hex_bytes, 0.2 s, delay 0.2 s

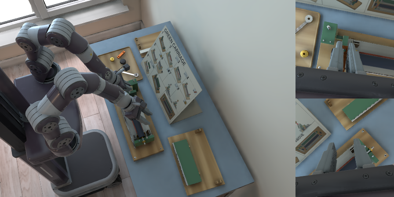R -31 1281 587, 59 80 -13, -21 0 -98, 38. L -132 1335 786, 45 87 19, 36 2 -93, 13. Base. Camera 1474, -2 88 47, 100 2 0

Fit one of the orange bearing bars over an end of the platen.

800800800800800800980800800800800800800FEE800800800
